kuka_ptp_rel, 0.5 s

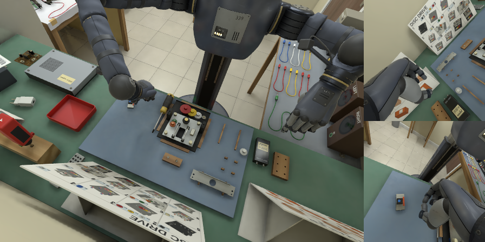R joints 105 43 -122 92 -51 93 60, 427 -259 86, -4 -14 -99, -95 32 0, 0, tips 17 38 106, 19 53 108, 6 43 73, -10 40 65, -21 39 59. L joints 102 63 -78 117 85 -77 34, 502 223 275, 0 0 -100, -93 38 0, 15, tips 15 -26 124, 15 -68 126, 7 -44 74, -10 -40 66, -21 -39 60. Torso joints 654. Camera 869 -32 708, -54 -6 -84, -26 96 10

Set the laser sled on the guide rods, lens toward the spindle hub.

R: PTP_REL {A1 -2.98, A2 1.85, A3 -3.10, A4 6.21, A5 -15.89, A6 2.69, A7 -20.05}
R: GRIP(14.2)
R: SET_thumb({thumb_x -0.1, thumb_y -7.9, thumb_z -2.0})
R: SET_index({index_x -1.1, index_y 9.1, index_z -0.3})
R: SET_middle({middle_x 0.1, middle_y 0.0, middle_z 1.5})
R: SET_ring({ring_x 0.0, ring_y 0.0, ring_z 1.3})
R: SET_little({little_x -0.2, little_y 0.0, little_z 1.4})
L: PTP_REL {A1 -0.05, A2 0.05, A3 -0.01, A4 -0.08, A5 0.02, A6 0.07, A7 -0.12}
L: GRIP(15.1)
